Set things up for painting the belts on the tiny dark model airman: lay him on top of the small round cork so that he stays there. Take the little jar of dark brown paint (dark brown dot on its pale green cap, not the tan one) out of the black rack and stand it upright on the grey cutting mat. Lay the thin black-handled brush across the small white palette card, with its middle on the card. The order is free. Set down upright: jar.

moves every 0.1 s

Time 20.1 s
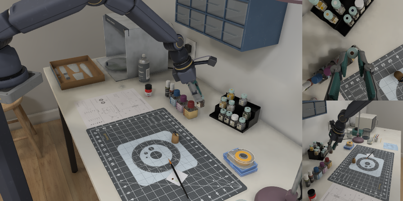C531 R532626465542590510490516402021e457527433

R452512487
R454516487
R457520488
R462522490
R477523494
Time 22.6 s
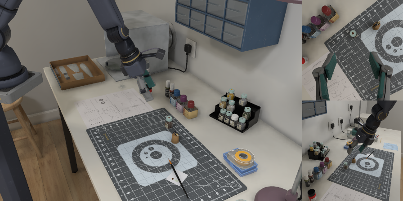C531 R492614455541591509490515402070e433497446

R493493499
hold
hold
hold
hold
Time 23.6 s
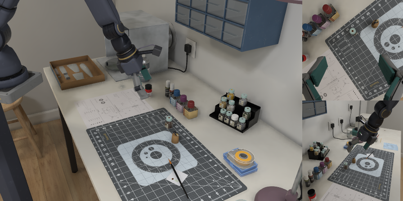C531 R490612455542590509490515402096e431495445

done
